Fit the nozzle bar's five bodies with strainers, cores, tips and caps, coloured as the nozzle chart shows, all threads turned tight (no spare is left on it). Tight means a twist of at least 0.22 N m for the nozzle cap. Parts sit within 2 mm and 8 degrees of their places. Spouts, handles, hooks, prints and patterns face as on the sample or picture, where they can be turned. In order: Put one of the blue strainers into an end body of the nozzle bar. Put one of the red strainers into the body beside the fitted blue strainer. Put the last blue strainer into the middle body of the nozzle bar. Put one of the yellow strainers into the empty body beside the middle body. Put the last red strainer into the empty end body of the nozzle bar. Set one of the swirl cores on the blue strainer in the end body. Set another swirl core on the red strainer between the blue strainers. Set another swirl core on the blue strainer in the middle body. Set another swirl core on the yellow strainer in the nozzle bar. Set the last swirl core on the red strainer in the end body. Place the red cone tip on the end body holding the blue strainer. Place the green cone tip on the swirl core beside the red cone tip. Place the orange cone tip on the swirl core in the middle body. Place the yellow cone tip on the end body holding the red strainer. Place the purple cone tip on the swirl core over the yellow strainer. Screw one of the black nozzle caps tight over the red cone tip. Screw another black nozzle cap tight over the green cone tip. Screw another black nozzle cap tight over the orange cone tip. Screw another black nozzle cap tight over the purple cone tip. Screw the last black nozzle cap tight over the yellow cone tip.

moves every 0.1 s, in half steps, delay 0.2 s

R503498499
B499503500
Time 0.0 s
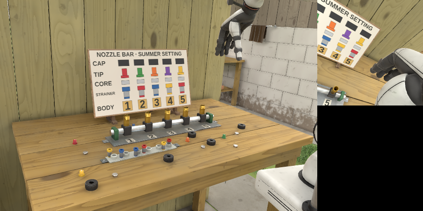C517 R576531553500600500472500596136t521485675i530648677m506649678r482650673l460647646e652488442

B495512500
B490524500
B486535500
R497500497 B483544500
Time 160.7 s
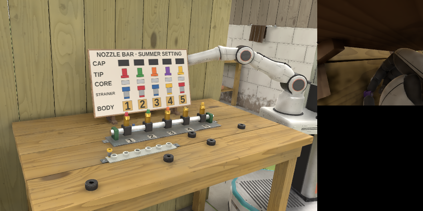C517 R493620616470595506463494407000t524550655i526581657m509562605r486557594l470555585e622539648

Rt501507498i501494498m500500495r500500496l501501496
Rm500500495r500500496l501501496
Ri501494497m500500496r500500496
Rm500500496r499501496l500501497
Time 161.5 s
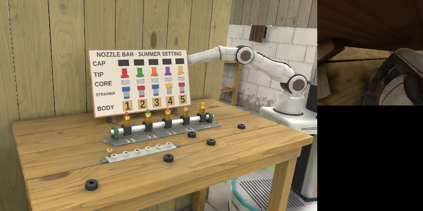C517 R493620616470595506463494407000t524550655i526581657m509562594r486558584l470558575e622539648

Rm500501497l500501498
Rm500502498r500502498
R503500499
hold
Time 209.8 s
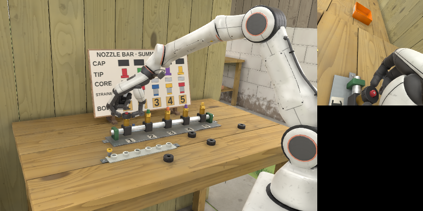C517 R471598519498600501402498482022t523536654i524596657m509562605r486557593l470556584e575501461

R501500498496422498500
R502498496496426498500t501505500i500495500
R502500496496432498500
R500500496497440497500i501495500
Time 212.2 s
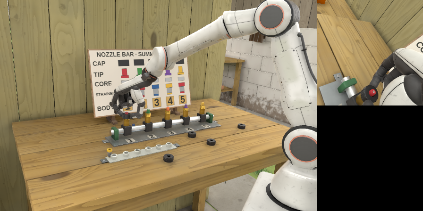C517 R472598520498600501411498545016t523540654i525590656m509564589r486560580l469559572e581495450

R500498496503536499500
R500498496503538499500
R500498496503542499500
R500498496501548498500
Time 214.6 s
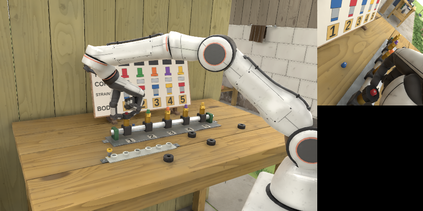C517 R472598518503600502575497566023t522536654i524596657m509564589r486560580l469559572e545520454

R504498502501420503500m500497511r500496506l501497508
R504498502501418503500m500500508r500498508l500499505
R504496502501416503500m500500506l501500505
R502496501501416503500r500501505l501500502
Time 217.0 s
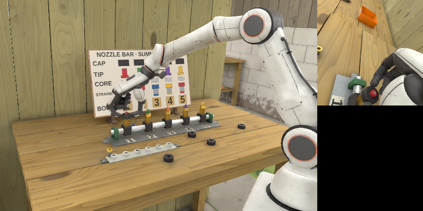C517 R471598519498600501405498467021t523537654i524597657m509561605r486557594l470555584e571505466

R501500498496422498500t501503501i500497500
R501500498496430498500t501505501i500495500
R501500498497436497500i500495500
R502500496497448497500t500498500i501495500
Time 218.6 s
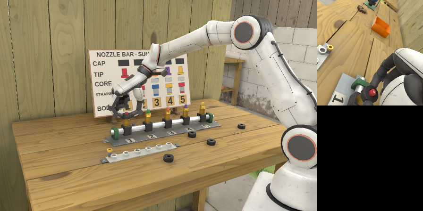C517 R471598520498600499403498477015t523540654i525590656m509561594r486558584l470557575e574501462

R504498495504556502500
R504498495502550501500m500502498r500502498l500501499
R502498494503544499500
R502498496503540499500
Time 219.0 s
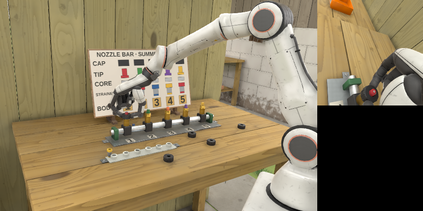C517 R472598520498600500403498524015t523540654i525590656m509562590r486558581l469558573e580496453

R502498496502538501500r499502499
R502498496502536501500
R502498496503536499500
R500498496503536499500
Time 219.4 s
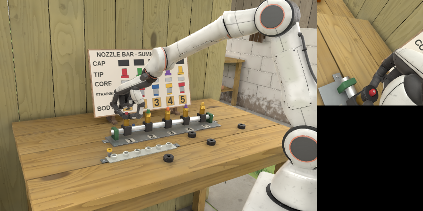C517 R472598520498600501414498552016t523540654i525590656m509564589r486561580l469559572e581494449

R500498496503536499500
R500498496503540499500
R500498496501544498500
R500498496501554498500
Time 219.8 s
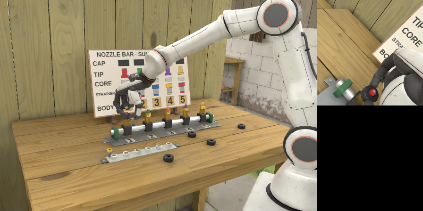C517 R472598520498600501431498573016t523540654i525590656m509564589r485561579l469559572e580494446

R500498496503564499500
R500498496503572499500
R498498495503580499500
R498498495501586498500t504508498
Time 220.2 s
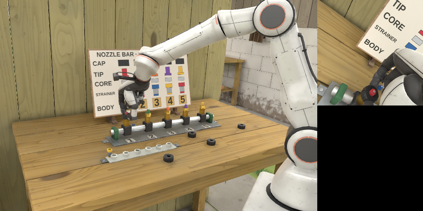C517 R473598519499600502468498595016t522540654i525590656m509564589r485561579l469559572e574496445

R497498497501584498500
R497498497501582498500
R497498497499582497500
R497498497499578497500
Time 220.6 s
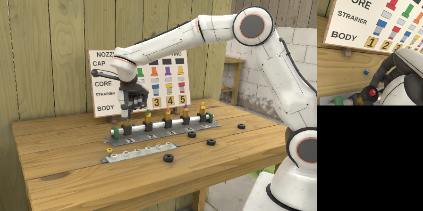C517 R473598519500600503530498595016t523540654i525590656m509564589r485561579l469559572e558506448

R496498498499570497500t503506498i501494498
R498498499499544497500t501502499i501498499
R500500500499518497500t500499500i500499500
Rt499498500i500500499
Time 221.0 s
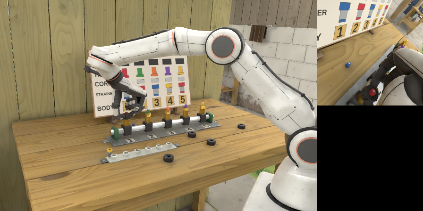C517 R473598518501600502573498569016t523541655i524591657m509564589r485561579l469559572e546517453

Rt499497500i500501499
Rt499497500i500502499
Rt499496500i499503500
Rt499498500
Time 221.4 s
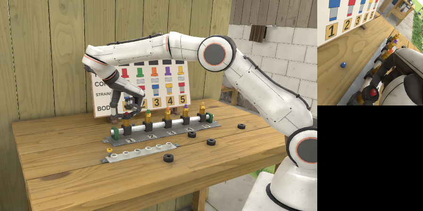C517 R472598518502600502578497563018t523539654i524593656m509564589r485561579l469559572e544521454

R502496501500496500500t500499500i500501500
R502496501500470500500i500501500m500498507r500499502l500500503
R504498502500442500500t501501500m500497510r501497509l499499505
R504496502499428502500m500497511r501498506l501495506
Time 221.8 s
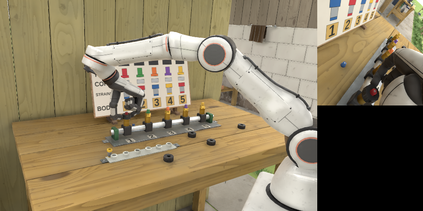C517 R472598519503600502575497566023t522536654i524596656m509564589r485561579l469559572e546518453

R504496502501422503500m500500509r501496506l501497507
R504496502501418503500m500501506r500497505l501500504
R504498502501416503500l501501504
R503496503501416503500m499501502
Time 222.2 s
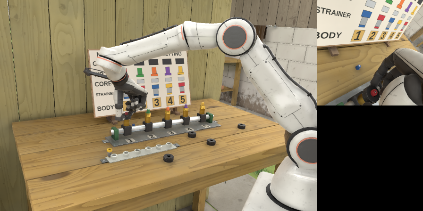C517 R472598519502600502529497596021t523537654i524596656m509561602r487557588l469555580e561503447

R502496501501418503500r500501502l501499503
R502496501500426504500m500500501
R502498501498430504500r500501502
R504496502499440502500
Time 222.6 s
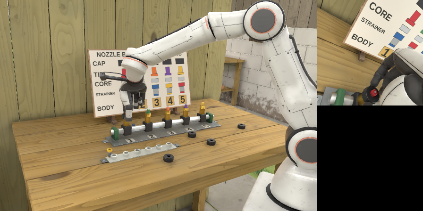C517 R472598519501600503468498595022t523537654i524597656m508562605r486556592l470556584e575496445

R503494503500450504500
R503496503498458504500
R503496503499462502500
R502496501499464502500
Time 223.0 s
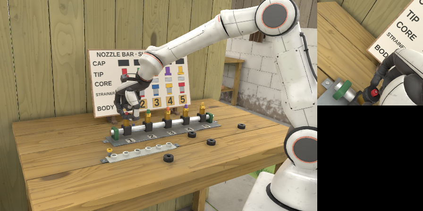C517 R472598519499600502431498572021t523537654i524597656m509562605r486556593l470556584e580494447

R502498501499466502500
R502498501499466502500
R502496501498464504500
R500496500498462504500
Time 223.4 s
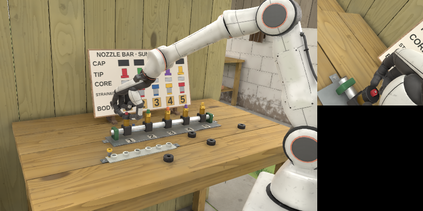C517 R472598519499600502414498552021t523537654i524597656m509562605r486556593l470556584e581494449

R501498503497460501500
R499498502497454501500
R500496500499448502500
R502498501499440502500
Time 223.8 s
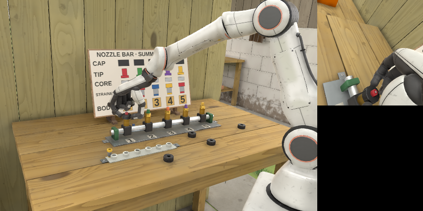C517 R472598519499600502404498528021t523537654i524597656m509562605r486556593l470556584e580496453

R500498500497432501500
R499498502496424500500
R500498500496420500500
R500500500498420499500
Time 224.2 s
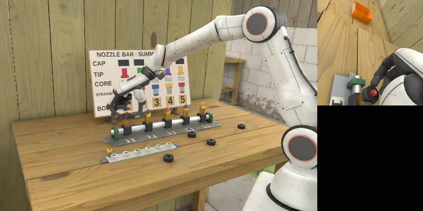C517 R471598519498600501403498476021t523537654i524597656m509562605r486556593l470556584e572503465

R501500498498420499500
R501500498496424498500t501505500i500495500
R501500498497432497500
R502500496497438497500i501495500
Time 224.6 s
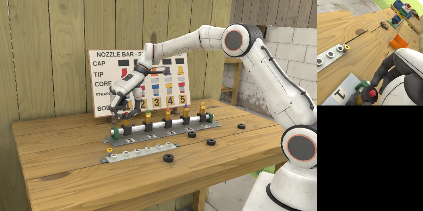C517 R471598519497600500435498424021t523537654i524597656m509562605r486556593l470556584e561518477

R502500496497456497500t500498500i501495500
R501502498497480497500i500499500
R501500498t499502499i500497498m500500498r499501499l500500498
R503500499t501507498i501495497m500499495r500500496l500500496
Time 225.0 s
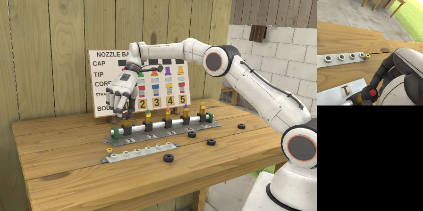C517 R471598519498600498468497405017t524539655i525592657m509562605r486556593l470556584e552532482

Rt500508498i501493497l501501496
Rt501508498i502492498m500500495r500500496l501501496
Ri502491497m500500495r500500496l501501497
R503498499500518500500t501514495i502486494r500500496l500501497
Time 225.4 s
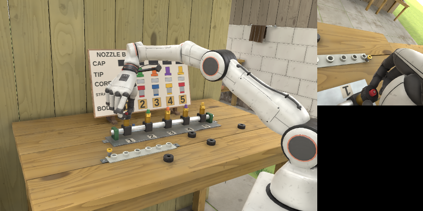C517 R471598519499600497469497405015t524540654i525591656m509561601r486557590l470556581e552533482

R503498499500542500500t502519492i503482491m500500496r500501496l500501497
R504498500502554501500m500500496r500501496l500501497
R504498502501564503500t503520493i503482492m500500496r499501496l500501497
R504498502501572503500m500501496r499501497l500501497
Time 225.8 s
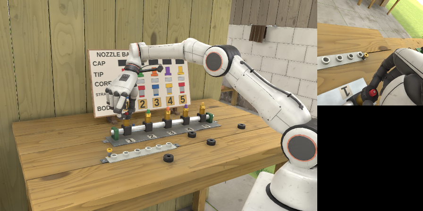C517 R471598519500600497450498413014t523541654i525589656m509561595r486557585l470558577e558523479

R504498500501580503500r499501497l500501497
R504498500503584503500
R505498498504586502500t504520492m500502498r500502499
R505498498504580502500
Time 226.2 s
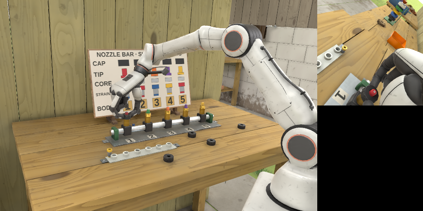C517 R471598519499600498416498446014t523541654i525589656m509562591r486558581l469559573e567510471

R503498497503570503500
R503498497504564502500r499502499
R503498497502554501500
R503498497502548501500
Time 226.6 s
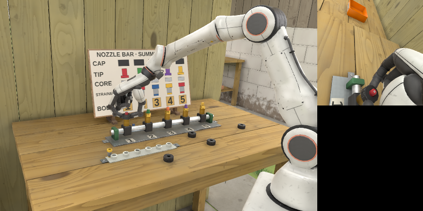C517 R472598520498600499400498502015t523541654i525589656m509564589r486560580l469559572e577499458

R503498497504544500500
R502498496504538500500
R502498496503536499500
R502498496502534501500
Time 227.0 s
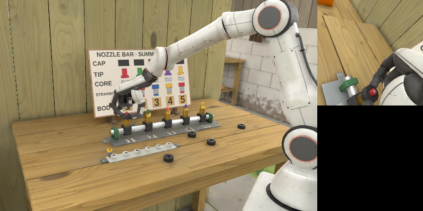C517 R472598520498600501409498542015t523541654i525590656m509564589r485561580l469559572e581495450

R502498496502534501500
R502498496503532499500
R500498496503532499500
R499498497501532498500
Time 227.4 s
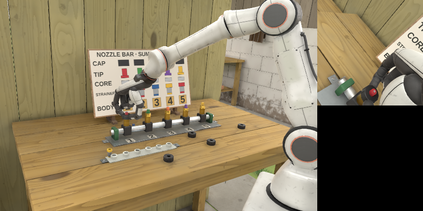C517 R472598520498600501423497564015t523541654i525590656m509564589r485561580l469559572e581494447

R499498497500532500500
R499498497502530501500
R499498497503530499500
R499498497501532498500
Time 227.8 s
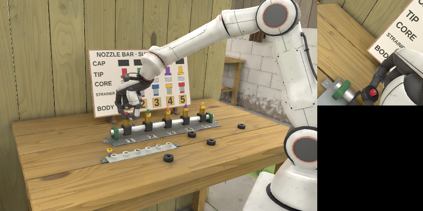C517 R472598520498600501438498579015t523541654i525589656m509564589r485561580l469559572e580494446

R499498497501532498500
R499498497503530499500
R499498497502530501500
R499498497500530500500
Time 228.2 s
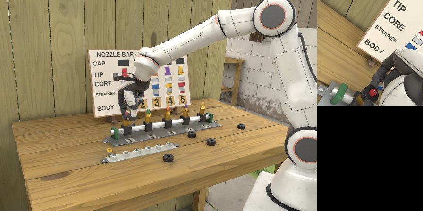C517 R472598519499600502461498592015t523541654i525590656m509564589r485561580l469559572e576495445

R499498497501532498500t506520492
R499498497501532498500
R499498497500532500500
R499498497500530500500
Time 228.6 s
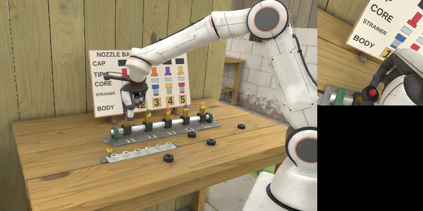C517 R472598519499600503483497599015t522541654i525590656m509564589r485561580l469559572e571498446

R499498497501530498500
R499498497501532498500
R499498497500532500500
R499498497500532500500
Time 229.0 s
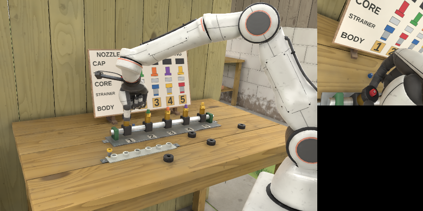C517 R473598519500600503503497600015t522541654i525590656m509564589r485561580l469559572e567500446

R499498497498532499500
R499498497498526499500
R502498496500518500500
R502498496501514498500t508520492i503482492
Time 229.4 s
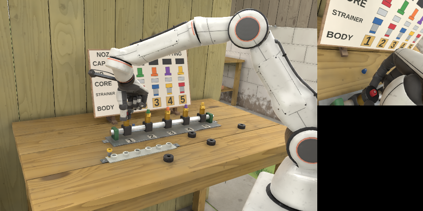C517 R472598519500600503526497597015t521541654i525590656m509564589r485561580l469559572e561504447

R502498496498512499500
R502498496498512499500
R502500496500512500500
R502500496500514500500
